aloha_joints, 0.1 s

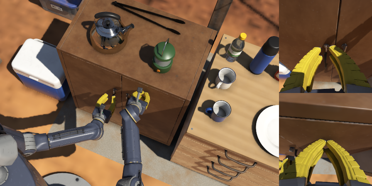R joints 43 8 -62 73 25 -54 -125, 746 73 794, 71 34 -62, 42 -91 -1, 0. L joints 6 1 -26 76 88 63 77, 624 209 695, 84 48 -24, 51 -86 6, 23. Camera 187 -424 2534, 29 27 -92, 75 -66 4
[0.112, 0.021, -0.446, 1.329, 1.540, 1.094, 1.344, 0.21, 0.754, 0.138, -1.088, 1.279, 0.433, -0.943, -2.179, 0.00]

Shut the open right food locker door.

[0.139, -0.024, -0.427, 1.265, 1.527, 1.134, 1.277, 0.20, 0.762, 0.128, -1.090, 1.258, 0.433, -0.937, -2.181, 0.00]
